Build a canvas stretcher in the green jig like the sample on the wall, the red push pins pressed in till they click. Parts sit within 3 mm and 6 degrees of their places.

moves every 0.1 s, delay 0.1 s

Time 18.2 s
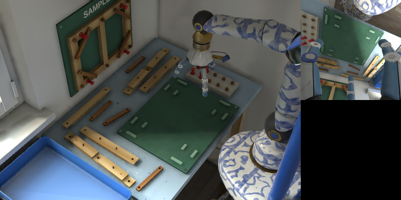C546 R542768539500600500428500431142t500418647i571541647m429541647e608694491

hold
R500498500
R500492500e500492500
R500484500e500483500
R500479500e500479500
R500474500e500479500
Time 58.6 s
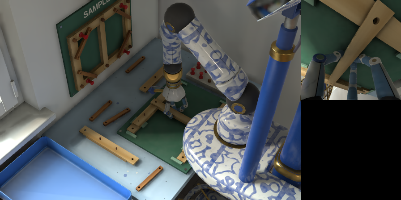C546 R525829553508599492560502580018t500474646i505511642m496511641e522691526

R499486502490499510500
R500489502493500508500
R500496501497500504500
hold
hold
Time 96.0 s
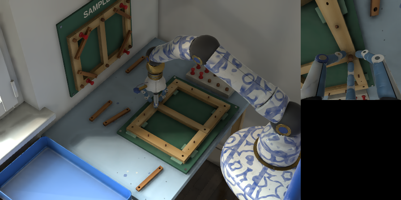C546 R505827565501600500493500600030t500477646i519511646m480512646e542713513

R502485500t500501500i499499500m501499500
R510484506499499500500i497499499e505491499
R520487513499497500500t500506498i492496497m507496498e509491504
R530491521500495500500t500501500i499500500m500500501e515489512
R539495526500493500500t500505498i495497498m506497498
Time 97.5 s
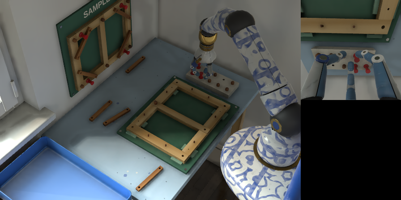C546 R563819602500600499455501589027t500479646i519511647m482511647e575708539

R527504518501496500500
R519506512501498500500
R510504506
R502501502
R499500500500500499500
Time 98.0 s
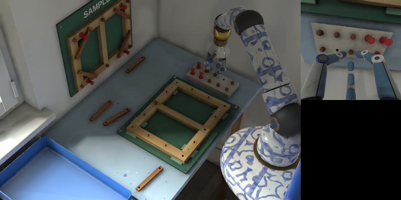C546 R574821609500600500450500587027t500479646i519511647m482511647e581711543

hold
R500500500
R500502500
R500509500
R499516500
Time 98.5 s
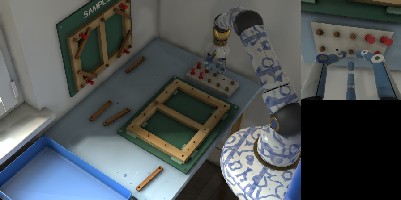C546 R574822610501600500450500587027t500479646i519511647m482511647e580712544

R499516500
R500512500t500502500i498498500m502498500
R501506500t500504500i496497500m504497500
Rt500505500
Rt500505500i495498500m505498500
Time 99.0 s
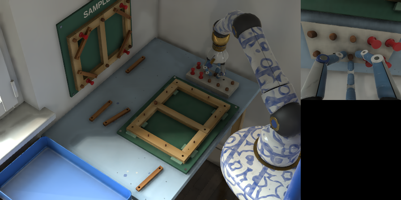C546 R574829610501600500450501587022t500481646i517509647m484509647e580715545

Rt500504500i495498500m505498500
Rt500504500i495498500m505498500
Rt500504500i495497500m505497500
Rt500501500i499499499m501499499
Rt500504498i493496496m507496496
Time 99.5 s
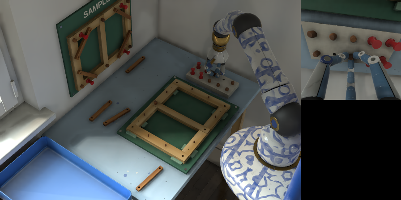C546 R574828610501600500450500587012t500486647i512507648m488507648e580715545

Rt500509495i487492492m513492492
Rt500513493i483490489m517490489
Ri484491490m516491490
hold
hold
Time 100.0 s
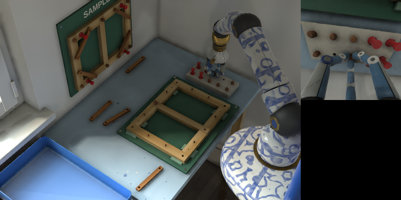C546 R574829610501600500450501587009t500487646i511506646m489506646e580715545

R500489500
R498478499i485491491
R490478493500499500500
R479484487
R467490478500498500500
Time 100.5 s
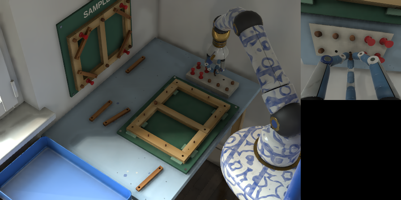C546 R571821608501600500450500586009t500487646i511506646m489506646e578709541

R458496472500498500500
R448499479499498500500
R444500490499498500500
R446501496
R452501497500499500500
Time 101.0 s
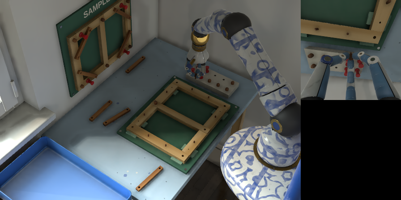C546 R544819598501600500447501585009t500487646i511506646m489506646e564711534

R464504497
R475506497500499501500
R488505498
R497502499
hold
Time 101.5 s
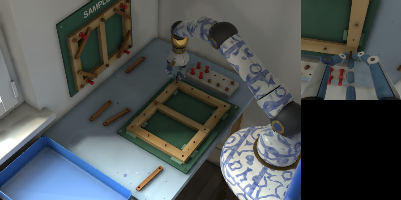C546 R529821597501600500446501584009t500487646i511506646m489506646e559716534

hold
hold
R500502501
R500505501500500499500
R500506500
R500505500
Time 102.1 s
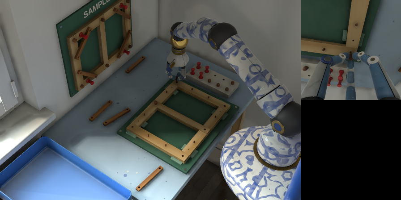C546 R529823597501600500445501584009t500487646i511506646m489506646e559717534

R500505500
R500505500i486490491m516493491
R500505500
R500505500
R500505500
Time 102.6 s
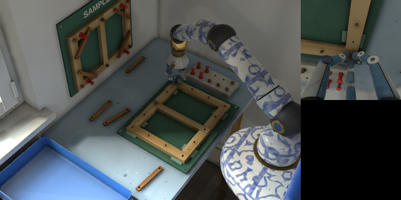C546 R529826597502600500445501584009t500487646i511506646m490506646e558720535

R500504500
hold
hold
R500500500
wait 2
R500499500
R500498500t500509495i489493493m512494493
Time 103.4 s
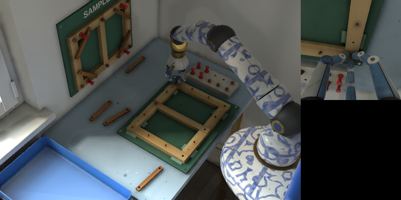C546 R529827597502600500445501584009t500487646i511506646m490506646e558720535

Rt500503499i496498498m504498498
Rt500499500i501500500m499500500
Rt500499500i501500500m499501500
Rt500498500i501501500m499501500
Rt500498500i502501500m498501500
Rt500494500i505503500m494503500
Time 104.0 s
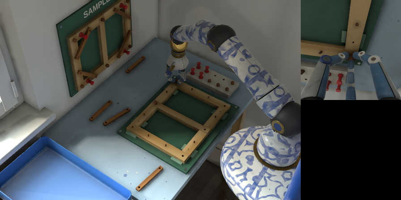C546 R529827597502600500445501584014t500485646i513507647m488507647e558720535

Rt500492500i507504500m492504500
hold
hold
hold
hold
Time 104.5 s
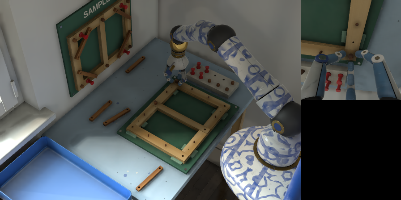C546 R529827597502600500445501584030t500476646i520511647m480511647e558720535

R500498500
R500491500
R503485499t500502500i499499500m502499500e499491494
R515484496t500503499i495497498m505497498e504482493
R528487495t500502500i499499500m501499500
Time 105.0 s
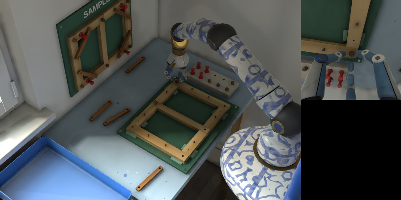C546 R531823597501600500445501584029t500477646i520511647m480511647e558718534

R544491499500499500500
R555496504m499501501
R555498507500499500500
R550500508
R538504507
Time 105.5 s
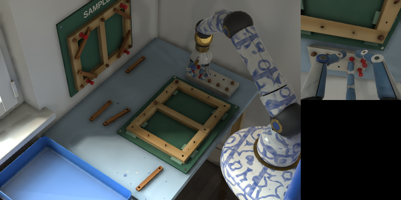C546 R557819598501600500444500583027t500479646i519510647m481511647e570706535

R526507505
R514505502500500500500
hold
hold
hold
R499509500
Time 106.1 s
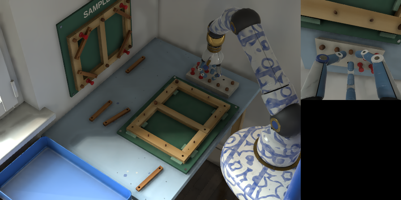C546 R566821600501600500444500583027t500479646i519510647m481511647e576705538

R499518500
R500517500
R500512500t500502500i497499500m503498500
R500506500t500505500i496498500m505497500
Ri495498500
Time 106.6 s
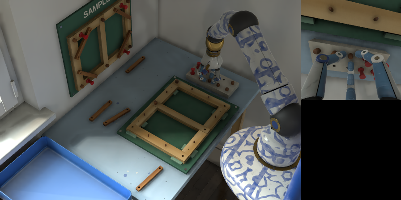C546 R566828600501600500444500583026t500479646i518510647m482511647e575710540

Rt500505500i496497500m505497500
Rt500505500i496497500m505497500
Rt500505500i496497500m505497500
Rt500505500i495498500m505497500
Rt500501499i498499499m503498498
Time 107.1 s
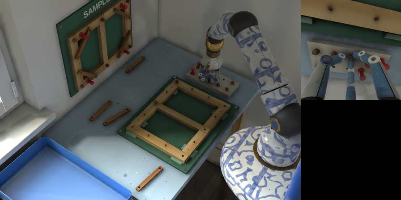C546 R566828600501600500444500583012t500486647i513507647m488507647e575710540

Rt500506497i492496496m509495495
Rt500510494i486492491m515492490
Rt500513493i483490489m518490489
Rm517490489
hold
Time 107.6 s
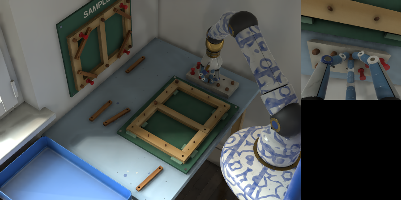C546 R566828600501600500444500583009t500487646i511506646m489506647e575710540

Rt500510495i487492492m514492491
Rt500508496i489494494m512493493
R500498500
R500489500
R498480498
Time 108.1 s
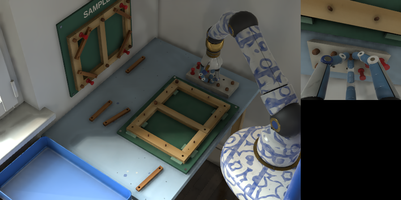C546 R566828600501600500444500583009t500487646i511506646m489506647e575709539

R490479491
R481483482
R470490469
R462496459499499500500
R459499453
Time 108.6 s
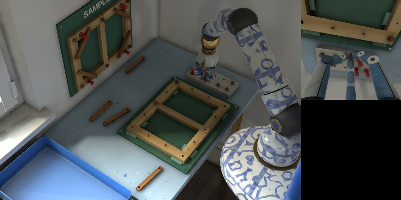C546 R555819589500600501444500583009t500487646i511506646m489506647e569700529

R459500450
R457500450
R455500454500499500500
R453500458
R450500461
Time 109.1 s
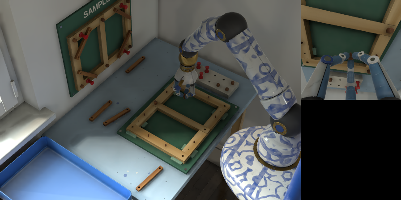C546 R533819566501600501443500582009t500487646i511506646m489506647e559695517

R446500464
R444500466
R444499468
R444500469t500509496i489493493e475518478
R450501471500499501500e478518480
